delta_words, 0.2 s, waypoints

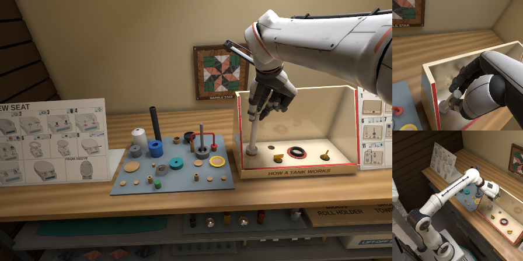R 185 329 587, -21 97 10, 76 9 65, 12, tips 21 51 176, 34 82 178, 9 87 178, -14 57 89, -30 56 80. Base. Camera 531, -3 54 84, 100 5 0

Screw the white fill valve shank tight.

R away 1 tipnear 1 cw 23 close 12t503515495i498491497m500492497r500501496l500501497 B500500500
